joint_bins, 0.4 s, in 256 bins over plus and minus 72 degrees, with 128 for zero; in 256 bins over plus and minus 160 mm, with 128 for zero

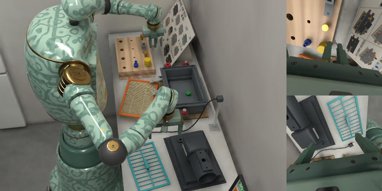R joints 69 67 -66 122 120 -116 -2, 390 -309 219, 1 0 -100, -100 -5 -1, 110. L joints 31 59 -29 111 106 -123 -11, 405 369 141, 0 1 -100, 100 6 0, 16. Torso joints 363. Base. Camera 245 -1229 1397, 4 70 -72, 100 -7 -1

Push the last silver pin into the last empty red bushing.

128 128 128 128 128 128 128 255 156 104 105 116 133 113 151 1 128 128 128 128
